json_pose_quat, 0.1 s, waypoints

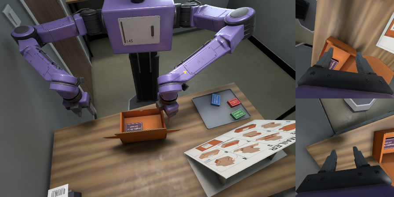R 477 -273 975, 0 0 -100, -9 100 0, 50. L 504 100 968, 0 -1 -100, 92 39 0, 68. Base. Camera 839 37 1579, -57 -2 -82, 3 100 -5
{"right": {"position": [0.477, -0.273, 0.975], "rotation": [0.002, -0.044, 0.999, 0.001], "gripper": 0.050}, "left": {"position": [0.504, 0.100, 0.968], "rotation": [0.004, 0.552, 0.834, -0.002], "gripper": 0.068}, "base": [0.000, 0.000, 0.000]}

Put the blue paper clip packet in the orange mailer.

{"right": {"position": [0.477, -0.273, 0.976], "rotation": [0.006, -0.043, 0.999, -0.001]}, "left": {"position": [0.494, 0.175, 0.966], "rotation": [0.000, 0.466, 0.885, -0.001]}}
